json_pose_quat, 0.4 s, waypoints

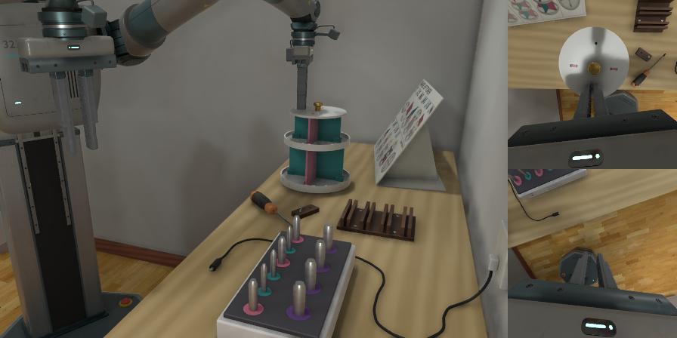R 552 -56 272, 0 0 -100, 6 -100 0, 22. L 382 616 232, 0 0 -100, 63 -78 0, 7. Base. Camera 1252 -256 456, -74 59 -32, 63 78 -1
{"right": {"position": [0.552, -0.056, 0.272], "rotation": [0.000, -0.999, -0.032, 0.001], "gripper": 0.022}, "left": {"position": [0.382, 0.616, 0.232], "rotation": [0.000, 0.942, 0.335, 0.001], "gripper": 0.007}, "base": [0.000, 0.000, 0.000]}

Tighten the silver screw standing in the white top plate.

{"right": {"position": [0.552, -0.057, 0.272], "rotation": [0.000, -0.999, -0.032, -0.001]}, "left": {"position": [0.382, 0.617, 0.232], "rotation": [-0.003, 0.990, -0.143, 0.000], "gripper": 0.000}, "base": [0.000, 0.000, -0.001]}
